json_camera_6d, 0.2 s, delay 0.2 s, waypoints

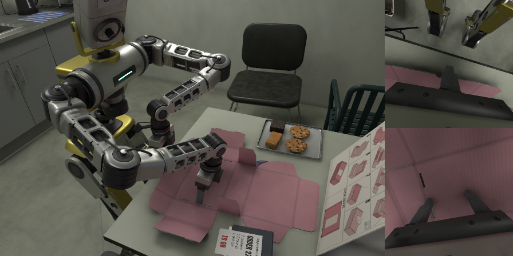R 40 212 1006, -11 77 63, 37 -55 74, 80. L -103 112 1114, 6 82 57, 36 -55 75, 0. Base. Camera 1521, -6 -82 -58
{"right": {"position": [0.040, 0.212, 1.006], "rotation": [-0.920, -0.319, 0.226, 0.375, -0.552, 0.745], "gripper": 0.080}, "left": {"position": [-0.103, 0.112, 1.114], "rotation": [-0.929, -0.163, 0.332, 0.365, -0.554, 0.748], "gripper": 0.000}, "base": [0.000, 0.000, 0.000]}

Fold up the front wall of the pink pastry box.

{"right": {"position": [0.034, 0.223, 1.016], "rotation": [-0.918, -0.337, 0.208, 0.372, -0.556, 0.743], "gripper": 0.080}, "left": {"position": [-0.062, 0.083, 1.168], "rotation": [-0.926, -0.133, 0.354, 0.366, -0.556, 0.747], "gripper": 0.000}, "base": [0.000, 0.000, 0.000]}
